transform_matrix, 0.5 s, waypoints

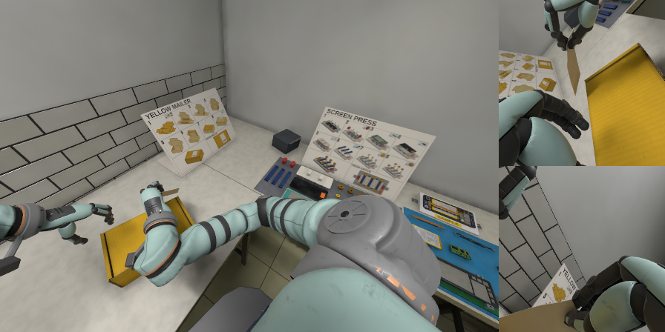R 464 -73 1045, 71 -32 -63, 65 -6 76, 0, tips 13 35 104, 18 43 105, 3 43 105. L 479 84 1012, 2 0 -100, -32 95 0, 45, tips 13 -10 104, 17 -68 105, 4 -68 105. Base. Head -42 40. Camera 94 -56 1431, 52 -51 -68, -67 -74 5
right matrix: 0.281 0.646 0.710 0.464 0.946 -0.061 -0.318 -0.073 -0.163 0.761 -0.629 1.045; gripper: 0.000; thumb: 0.013 0.035 0.104; index: 0.018 0.043 0.105; middle: 0.003 0.043 0.105
left matrix: -0.946 -0.325 0.016 0.479 -0.325 0.946 0.001 0.084 -0.016 -0.004 -1.000 1.012; gripper: 0.045; thumb: 0.013 -0.010 0.104; index: 0.017 -0.068 0.105; middle: 0.004 -0.068 0.105
base: 0.000 0.000 0.000
head: -0.733 0.699

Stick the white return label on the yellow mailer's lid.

right matrix: 0.281 0.547 0.789 0.449 0.948 -0.027 -0.319 -0.003 -0.153 0.837 -0.526 1.032; thumb: 0.013 0.045 0.100; index: 0.017 0.037 0.102; middle: 0.003 0.040 0.103
left matrix: -0.946 -0.324 0.016 0.479 -0.325 0.946 0.000 0.084 -0.016 -0.005 -1.000 1.012
